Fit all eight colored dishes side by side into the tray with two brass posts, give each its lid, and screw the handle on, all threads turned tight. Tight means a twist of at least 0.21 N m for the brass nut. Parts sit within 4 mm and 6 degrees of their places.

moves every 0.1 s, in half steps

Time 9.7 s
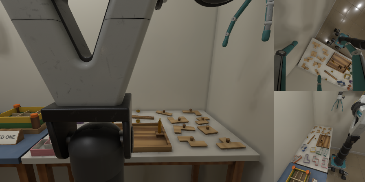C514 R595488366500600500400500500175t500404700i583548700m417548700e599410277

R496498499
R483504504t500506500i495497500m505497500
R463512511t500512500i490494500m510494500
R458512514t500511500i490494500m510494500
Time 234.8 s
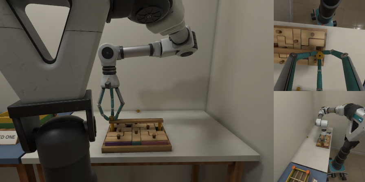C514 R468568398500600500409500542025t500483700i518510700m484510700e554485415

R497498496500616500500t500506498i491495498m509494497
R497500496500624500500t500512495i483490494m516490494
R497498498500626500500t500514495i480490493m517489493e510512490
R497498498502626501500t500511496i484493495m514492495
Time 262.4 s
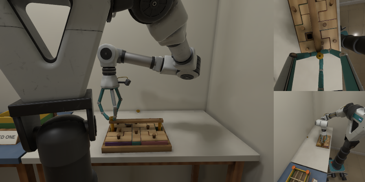C514 R468569398500600501440500420020t500485698i517502698m490514699e555510403

Rt501527489i457504484m524458480
hold
Rt501527489i457506484m524457479
Rt500515494i478496492m519481490
Rt500501500i498500500m502498500
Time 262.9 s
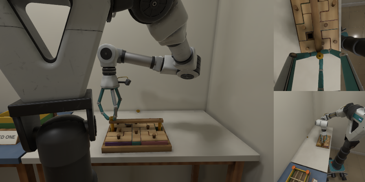C514 R468569398500600501442500418021t500485698i518501698m490514699e555510403

Rt500499500i500501500m499500500
Rt500499500i500502500m498500500
R499498497t500499500i500502500m497500500
Rt500498500i501503500m497500500
Rt500491500i505508500m490502500
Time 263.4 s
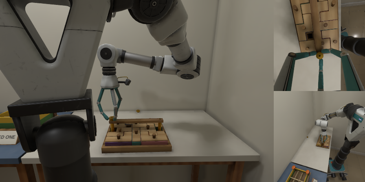C514 R468569398500600500442500419027t500481698i521503699m487515699e555510403

Rt500488500i508512500m488502500
Rt500492501i505509501m490501500
Rt500497501m495499500
R499490497
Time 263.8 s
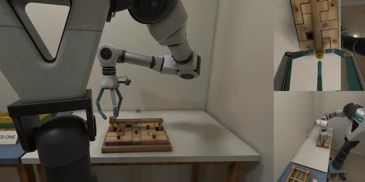C514 R468568398500600501442500419048t500470699i527515699m474516699e555510403

R499472497
R505454512503504499500
R517444544507508499500
R530452577509514500500
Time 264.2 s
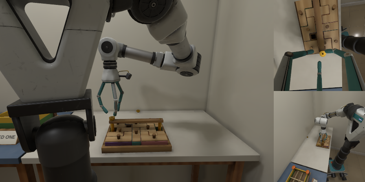C514 R470561403500600503439502421048t500470699i527515700m474515699e555507405

R541474601512516500500
R547494612513518501500
R549508617515518502500
R549518617517520503500
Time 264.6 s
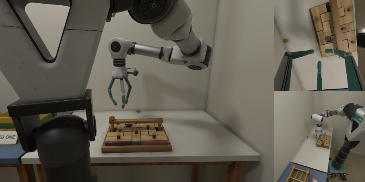C514 R477560421500600509432507427048t500470699i527515700m474515699e564500402

R549522617517520503500
R547526616517518503500
R546528613517518503500
R546532613517518503500
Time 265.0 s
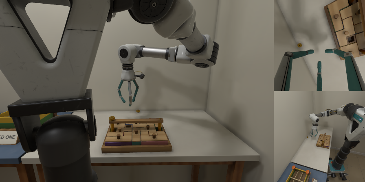C514 R487565446500598520423512438048t500470699i527515700m474515699e569497398

R545534611516518504500
R545538611516518504500
R545542608514516503500
R541546599514516503500e497506501
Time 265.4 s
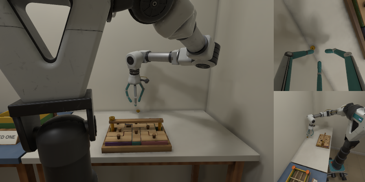C514 R495572464500596527417515447048t500470699i527515700m474515699e569498397

R536550587514514503500
R525550565511510504500
R514544536508506502500
R504530514
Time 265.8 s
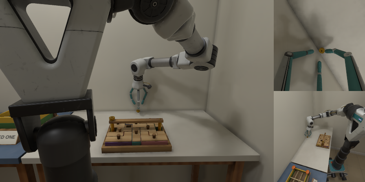C514 R500582478500594533413516454048t500470699i527515700m474515699e568500398

R499514502
R499504497
hold
hold
hold
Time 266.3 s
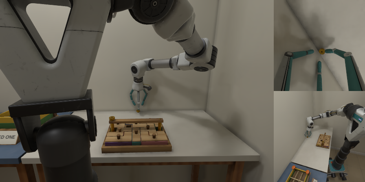C514 R500583479500594534413517454048t500470699i527515700m474515699e568501397

R495518497t500502500i498499500m501499500
R494538499498498499500t500505500i495498500m504497500
R494546499t500505500
R497534498t500505500i495498500m504498500
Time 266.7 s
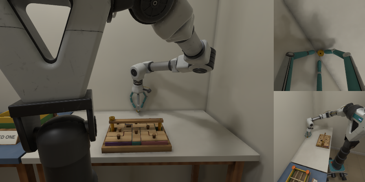C514 R500589479500594533413516453039t500475699i523513700m477513699e566503398

R497518496t500505500i496497500m504498500
Rt500505500i496497500m504498500
R497500496t500505500i496497500m504498500
Rt500505500i495498500m504498500
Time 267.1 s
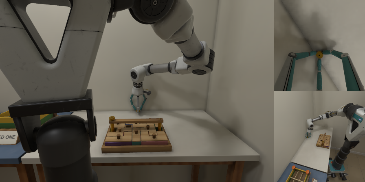C514 R500591479500594533413517453027t500481699i518510700m482511699e565504397

Rt500505500i495498500m504498500
Rt500499500i500500499m504498500
R499498497t500503499i496496498m504497499
Rt500508497i490493496m509495496
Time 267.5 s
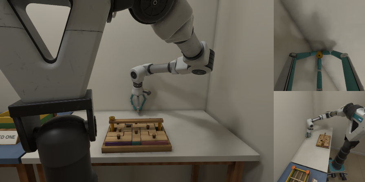C514 R500591479500594533413517453024t500482700i516510699m484509700e565504397

Rt500507498i492495498m505497498
hold
Rt500503499i492496498m505498499
R500500496t500504499i491495497m506497498
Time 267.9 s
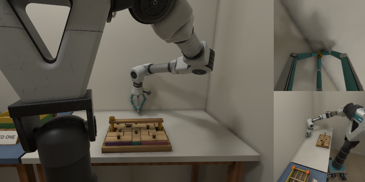C514 R500591479500594533413517453017t500487698i514508699m486507698e566504397

R504500484t500505499m508497498
R510500471
R515500453i491495497
R520500440
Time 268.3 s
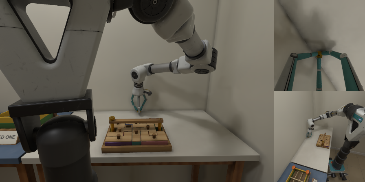C514 R501591475500594533413517453016t500487698i513508699m486506698e568503395

R522500437
R520498440
R516498452
R512498463
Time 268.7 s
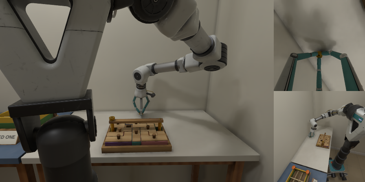C514 R504591466500594533413517453016t500487698i513508699m486506699e574499390

R506498478
hold
hold
hold
Rt500503499i494495498m506498498
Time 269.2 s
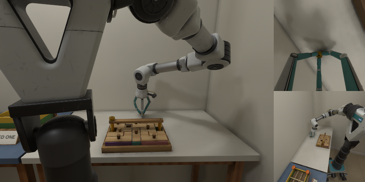C514 R506591462500594533413517453016t500487698i513508699m486506699e576498389

Rt500495500i501500499m498502499
Rt500486501i510505500m490507501
Rt500483502i513507501m487509502
Rt500488501
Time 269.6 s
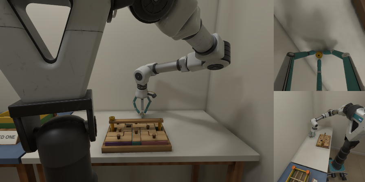C514 R506591462500594533413517453039t500474700i522513699m478513699e576498389

Rt500496500m496503500
hold
R497498496i502501500
R497488496
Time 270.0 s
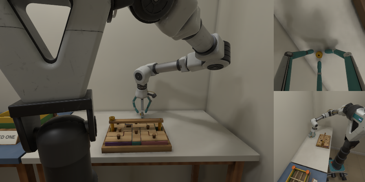C514 R506591462500594533413517453048t500469700i526514699m474515699e576498389

R497472496i502501500
R498460499497486496500i501501500
R499462502488460489500i499500500
R500472504481434480500i499500500
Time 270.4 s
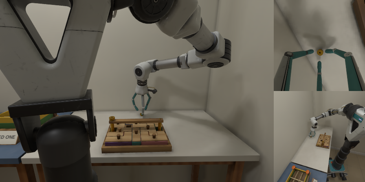C514 R506585462500596529422518441048t500469700i527515699m474515699e576496390

R499480506476416477500
R497486505475408479500
R497486505473404483500
R500488504475406488500
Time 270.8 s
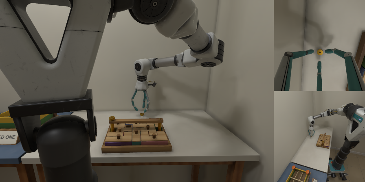C514 R506584463500599515461514409048t500469700i526515699m474515699e572496395

R498488503475410491500
R498496503482428495500
R497508501490456497500
R499514497496480500500
